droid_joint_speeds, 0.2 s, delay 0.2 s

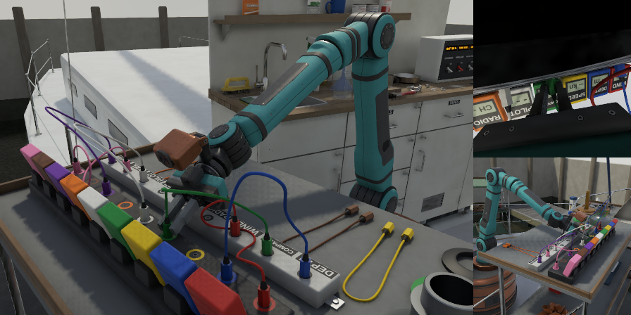R joints 22 11 106 99 17 -107, 891 -260 54, 92 -5 -40, 6 100 0, 18. Camera 1389 131 436, -83 -42 -37, -46 89 0

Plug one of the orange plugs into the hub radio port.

[0.01, -0.05, 0.04, -0.05, 0.01, 0.05, 0.74]
